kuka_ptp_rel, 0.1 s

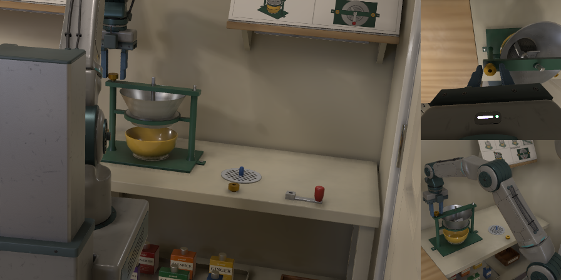R joints -9 36 -5 73 3 70 7, 659 56 1042, 2 0 -100, -7 -100 0, 38. Torso joints 512. Camera -1149 -338 1468, 95 7 -31, 9 -99 6

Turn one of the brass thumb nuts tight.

PTP_REL {A1 1.65, A2 -0.02, A3 2.77, A4 0.03, A5 -1.80, A6 -0.06, A7 -11.75}
